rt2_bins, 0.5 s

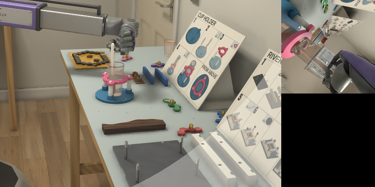R 702 -301 189, -69 -72 -2, 72 -69 0, 0, tips 18 37 104, 19 58 103, 7 33 70, -8 29 64, -17 31 56. Base. Camera 817 -1889 659, 0 93 -37, 100 2 4

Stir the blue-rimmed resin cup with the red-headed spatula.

0 128 128 128 128 128 128 255 128 128 128 128 128 128 128 128 128 128 128 128 128 128 128 128 128 128
